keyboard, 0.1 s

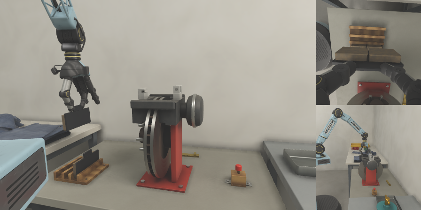R -333 119 857, 0 100 1, 28 -1 96, 43, tips 0 -35 175, 30 105 172, 0 32 178, -30 104 173. Base. Camera 414, 0 15 99, 100 2 0

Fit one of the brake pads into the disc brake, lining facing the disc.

> d15 r22 s2 x15
